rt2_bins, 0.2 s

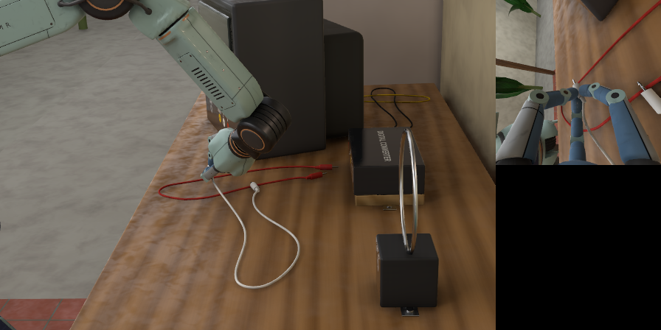R 437 238 44, -48 68 -56, 32 -46 -83, 6, tips 0 -9 143, 12 3 144, -11 3 144. Base. Camera 649 -1134 569, -10 93 -35, 99 8 -6

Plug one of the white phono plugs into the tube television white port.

0 128 128 135 128 128 128 255 128 128 128 128 128 128 128 128 128 128 128 128
